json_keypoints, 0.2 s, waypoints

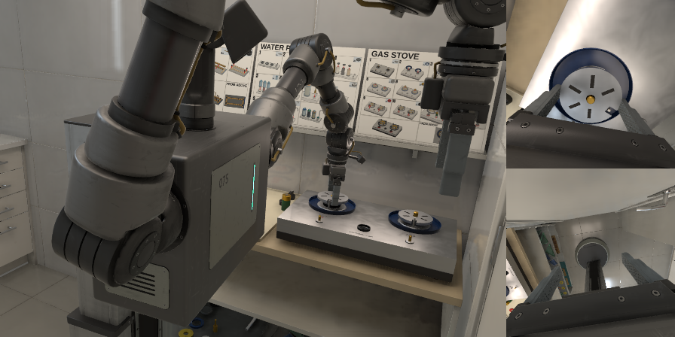R 450 -75 479, 0 0 -100, 0 -100 0, 110. L 194 722 121, 0 0 -100, 30 -95 0, 101. Base. Camera 393 -643 631, -32 90 -30, 93 36 5
{"right": {"points": [450.3, -75.0, 599.2, 450.3, -10.1, 479.2, 450.4, -140.1, 479.3]}, "left": {"points": [194.4, 721.4, 241.5, 212.5, 663.7, 121.3, 175.8, 779.5, 121.6]}, "base": [0.0, 0.0, 0.000]}

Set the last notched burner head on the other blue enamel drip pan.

{"right": {"points": [450.1, -76.1, 599.2, 450.1, -11.2, 479.2, 450.2, -141.2, 479.2]}, "left": {"points": [194.2, 720.4, 233.2, 210.9, 667.7, 113.0, 177.2, 774.0, 113.4]}, "base": [0.2, 0.0, 0.000]}
